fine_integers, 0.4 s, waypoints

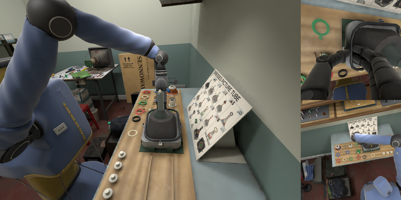R 701 110 105, 1 -26 -97, 3 -97 26, 4, tips 0 -12 176, 15 14 178, -15 15 177. Base. Camera 778 -560 522, -18 86 -48, 98 16 -8
70138,11003,10485,28795,433,34,425,0,-1224,17643,1517,1390,17797,-1517,1512,17700,0,0,0

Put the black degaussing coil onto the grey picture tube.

70246,10969,10398,28798,430,50,423,0,-1286,17603,1517,1486,17827,-1517,1608,17749,-22,-6,3
